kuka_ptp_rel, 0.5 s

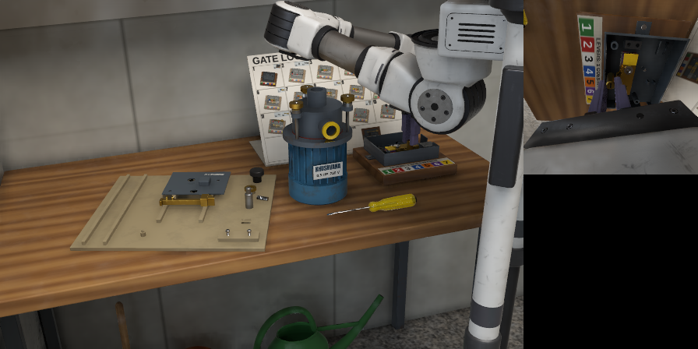R joints 8 105 101 121 82 73 -7, 406 -382 88, 0 0 -100, 87 -49 -1, 15. Torso joints 665. Base. Camera 10 1050 663, 46 -79 -41, -88 -48 -5

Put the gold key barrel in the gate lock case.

PTP_REL {A1 0.37, A2 -0.78, A3 1.37, A4 -0.09, A5 1.35, A6 -0.79, A7 -0.34}
GRIP(0.0)
